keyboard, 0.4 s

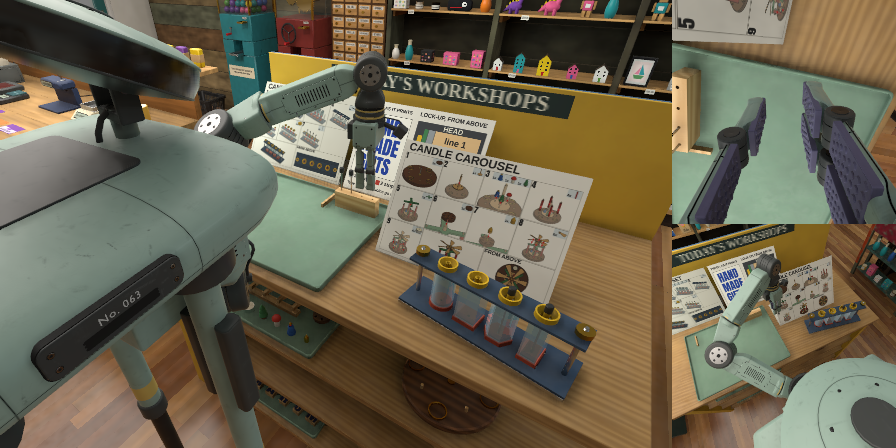R 70 438 838, 0 100 -1, -35 -1 -94, 28. Base. Camera 652, -1 56 83, 100 2 0

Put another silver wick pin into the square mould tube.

> a19 f6 w92 q1
